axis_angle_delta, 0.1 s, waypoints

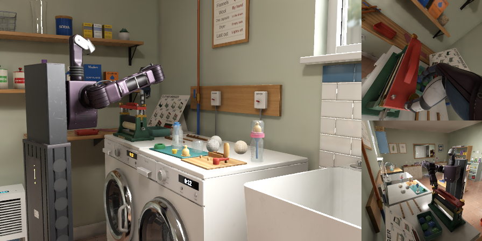R 535 99 1078, 0 0 -100, 57 82 0, 60, tips 21 1 104, 20 73 105, 5 73 105, -8 34 56, -18 33 50. Base. Camera -747 -1478 1157, 71 70 -9, 70 -71 0

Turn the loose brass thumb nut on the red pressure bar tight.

position: -0.5 -1.0 0.5; rotation: 0.28 0.42 -0.86 0.5; gripper: 5.6; thumb: -0.7 0.1 0.0; index: 0.0 -0.4 0.0; middle: 0.0 -0.4 0.0; ring: 0.0 0.0 0.0; little: 0.0 0.0 0.0
base: 0.0 0.0 -0.1
